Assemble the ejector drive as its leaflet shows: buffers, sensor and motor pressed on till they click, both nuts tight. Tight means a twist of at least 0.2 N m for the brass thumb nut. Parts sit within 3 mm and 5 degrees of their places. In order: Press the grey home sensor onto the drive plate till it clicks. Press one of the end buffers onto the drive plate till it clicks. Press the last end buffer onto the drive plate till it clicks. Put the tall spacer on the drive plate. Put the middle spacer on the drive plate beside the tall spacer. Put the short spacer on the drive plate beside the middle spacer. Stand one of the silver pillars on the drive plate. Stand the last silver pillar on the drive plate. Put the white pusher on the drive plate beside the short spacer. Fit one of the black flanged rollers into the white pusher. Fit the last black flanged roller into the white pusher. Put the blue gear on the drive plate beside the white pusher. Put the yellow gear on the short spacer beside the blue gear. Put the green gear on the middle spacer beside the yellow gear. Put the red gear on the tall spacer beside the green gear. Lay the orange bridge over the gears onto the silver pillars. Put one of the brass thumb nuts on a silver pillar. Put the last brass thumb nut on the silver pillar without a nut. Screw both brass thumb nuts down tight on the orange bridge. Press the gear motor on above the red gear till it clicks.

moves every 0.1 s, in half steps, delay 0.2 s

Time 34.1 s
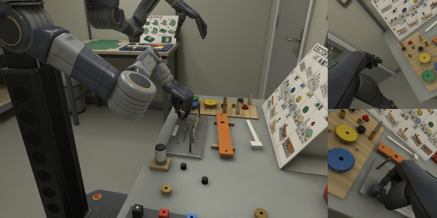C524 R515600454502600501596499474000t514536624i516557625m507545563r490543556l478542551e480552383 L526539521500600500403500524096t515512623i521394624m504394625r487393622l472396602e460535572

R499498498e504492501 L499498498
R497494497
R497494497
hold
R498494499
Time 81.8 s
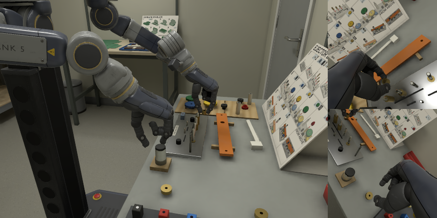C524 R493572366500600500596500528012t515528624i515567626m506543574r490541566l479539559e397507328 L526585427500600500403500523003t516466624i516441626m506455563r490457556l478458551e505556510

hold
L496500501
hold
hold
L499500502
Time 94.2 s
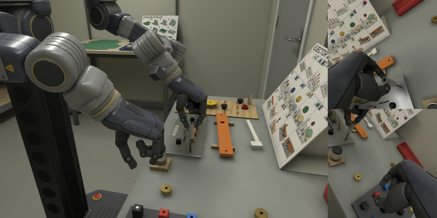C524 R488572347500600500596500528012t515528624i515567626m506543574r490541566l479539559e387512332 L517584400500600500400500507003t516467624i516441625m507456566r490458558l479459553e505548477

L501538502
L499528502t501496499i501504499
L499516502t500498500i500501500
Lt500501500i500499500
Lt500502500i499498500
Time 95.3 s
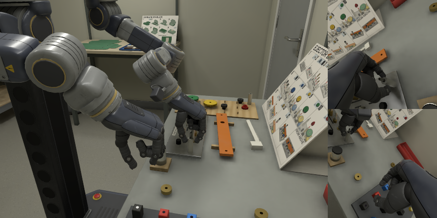C524 R488572347500600500596500528012t515528624i515567626m506543574r490541566l479539559e387512332 L517593400500600500400500507010t515471624i515436626m507456566r490458559l478460553e503552479

Lm500499504r500500502l500500502
Lm500500502r500500502l500500502
Lm500500502r500500502
Lm500500502r500500502
Lr500500502l501500501
L499494502m500500502l501500501
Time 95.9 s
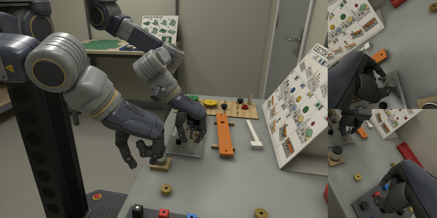C524 R488572347500600500596500528012t515528624i515567626m506543574r490541566l479539559e387512332 L517593400500600500400500507011t515471624i515435626m507456572r490461565l478461558e503552479

L499472502r500499501
L502450506t500504500i499497500r500499501l500500501
L514448521
L528458540500502500500
L547476563i500499500e522492562
L565492581500504500500e518500586
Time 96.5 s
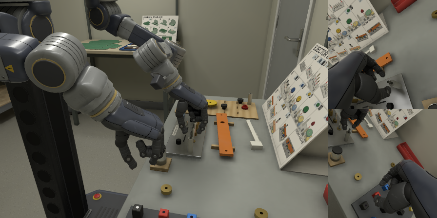C524 R488572347500600500596500528012t515528624i515567626m506543574r490541566l479539559e387512332 L520582404500600500400500507015t515475624i515432626m507456574r490460566l479461560e506549482

L571500590500506500500e511506597
L570502592500506500500e502508595
L570502592499504498500e495506593
L571502590499506498500e490504588
L571500590500506500500e486502581
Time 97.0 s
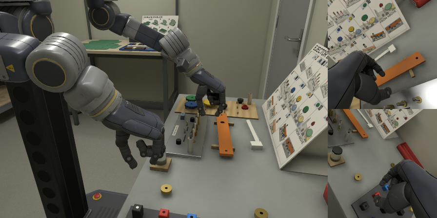C524 R488572347500600500596500528012t515528624i515567626m506543574r490541566l479539559e387512332 L540582428500600500401500511016t515475624i515432626m507456574r490460566l478461560e508550508

L570500592500506500500e482500576
L570502592500506500500e480498570
L572502592500506500500e480496562
L571500590499506498500e480494554
L571498590499506498500e482492547
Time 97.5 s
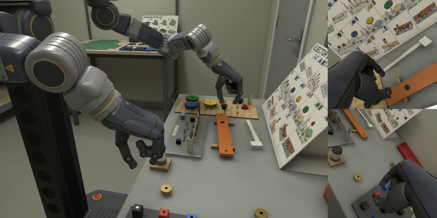C524 R488572347500600500596500528012t515528624i515567626m506543574r490541566l479539559e387512332 L560583453500600501402500518016t515475624i515432626m507456574r490460566l478461560e503549528

L571500590e486490537
L569500590498504499500e488490530
L569500588498504499500e492488523
L563502584500504500500e498488515
L546510560e500494506
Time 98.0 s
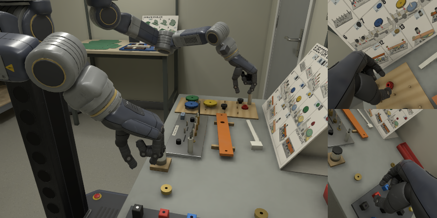C524 R488572347500600500596500528012t515528624i515567626m506543574r490541566l479539559e387512332 L578583475500600500403500522016t515475624i515432626m507456574r490460566l479461560e500547538

L526516534e498500501
L510510514
L499502504
L496500501
hold
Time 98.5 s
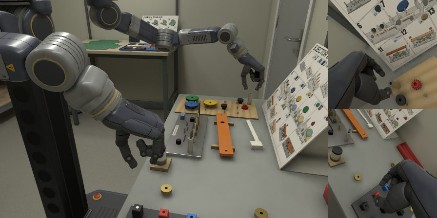C524 R488572347500600500596500528012t515528624i515567626m506543574r490541566l479539559e387512332 L588586486500600500403500524016t515475624i515432626m507456574r490460566l479461560e499546539

L498502501
L498518499
L496532499499500498500t500496500i500503500
L496532501t501495499i501505499
L498526501t500497500i500503500
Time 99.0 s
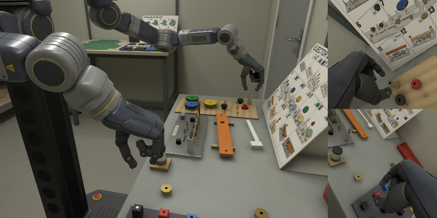C524 R488572347500600500596500528012t515528624i515567626m506543574r490541566l479539559e387512332 L587590486500600500403500524015t515474624i515433626m507456574r490460566l479461560e499548539

L498514501t500496499i500504499
Lt500500501i500499500
Li500499500
Lt500499501i500502501
Lt500495500
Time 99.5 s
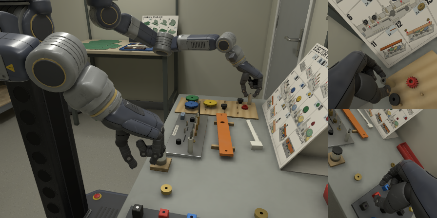C524 R488572347500600500596500528012t515528624i515567626m506543574r490541566l479539559e387512332 L587594486501600500403501524010t515471625i516436625m507456574r490460566l479461560e498550538

L499500502t500494500i500505500
Lt500494500i501507500
L498500501t500499499i500503499
Lt500494498i501507498r500500499l500500499
Lt501489496i502511496m500501497r500500497l500500497
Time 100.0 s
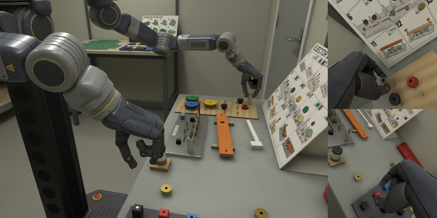C524 R488572347500600500596500528012t515528624i515567626m506543574r490541566l479539559e387512332 L587594486501600500403501524004t515467625i515440626m507456574r490460566l478461560e498550538

Lt501485495i502513495m500500497l501500497
Lm500500497r500500497
Lm500500497r500500497l501499498
Li502513496m500500497l501500498
Lt502487496m500500497r500500497l500500498
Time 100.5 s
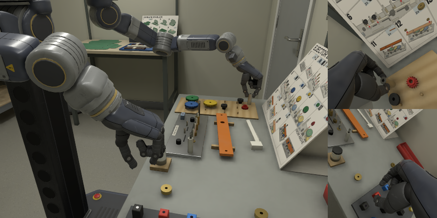C524 R488572347500600500596500528012t515528624i515567626m506543574r490541566l479539559e387512332 L587594486501600500403501524002t515466624i516441625m507456570r490460562l479460556e498550538

Lm500500497r500500497l500500498
L498494501
L496476499m500500497r500499497l500499498
L486456496
L457452479m500500497l500499498e499486517
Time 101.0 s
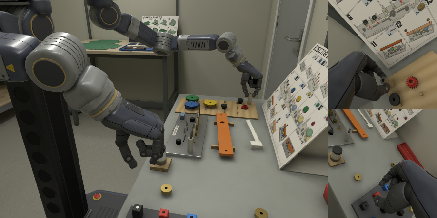C524 R488572347500600500596500528012t515528624i515567626m506543574r490541566l479539559e387512332 L587590485501600500403501524002t515466624i516441626m507456566r490459558l479460553e498549539

L425456463
L408466455m500499498r499499499l500499499
L403474451501500502500
L403478451
L402478449r500498499e497506497
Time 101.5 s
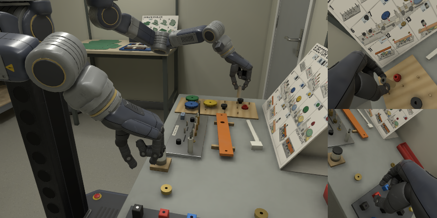C524 R488572347500600500596500528012t515528624i515567626m506543574r490541566l479539559e387512332 L568581476501600500403501523003t515466624i516441626m507455563r490458556l478458551e495550543

L400478449501502502500e504502493
L400478449e510502485
L403480451e514504477
L410482453e518502470
L432494465e515504473
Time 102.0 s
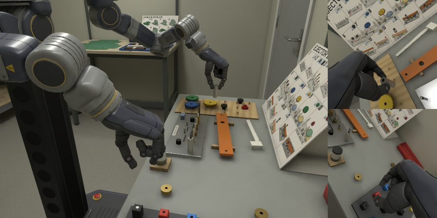C524 R488572347500600500596500528012t515528624i515567626m506543574r490541566l479539559e387512332 L539574461502600500403502524003t515466624i516441626m507455563r490457556l478458551e495552540

L457506479
L479508491
L491502498
L496500501501500502500
hold
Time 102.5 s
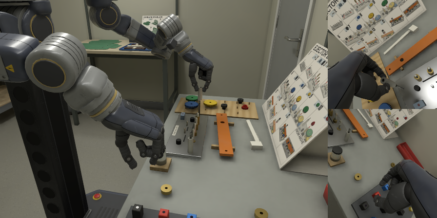C524 R488572347500600500596500528012t515528624i515567626m506543574r490541566l479539559e387512332 L531575457501600500403501524003t515466624i516441626m507455563r490457556l478458551e497553536

hold
L501500502
L502502501
L501504502
L498504501
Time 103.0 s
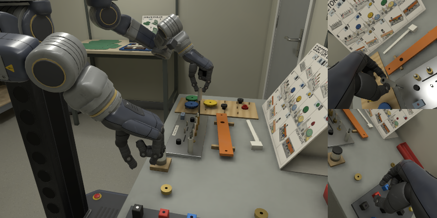C524 R488572347500600500596500528012t515528624i515567626m506543574r490541566l479539559e387512332 L531575456500600500403500524003t515466624i516441626m507455563r490457556l478458551e497553536

L498504501
L499506502
L499508502
L499508502
L497508503
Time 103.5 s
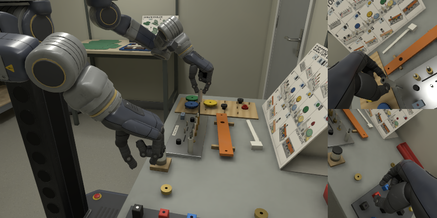C524 R488572347500600500596500528012t515528624i515567626m506543574r490541566l479539559e387512332 L531577456500600500403500524003t515466624i516441626m507455563r490457556l478458551e496554536

L497508503
L499508502
L499508502
L496506501
hold
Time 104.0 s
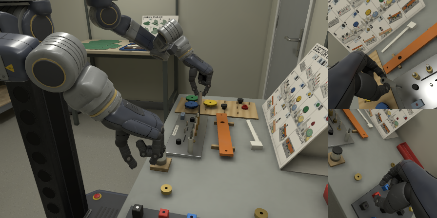C524 R488572347500600500596500528012t515528624i515567626m506543574r490541566l479539559e387512332 L531580457500600500403500524003t515466624i516441626m507455563r490457556l478458551e495555537

hold
hold
L499514502
L499532502
L499542502e483514507
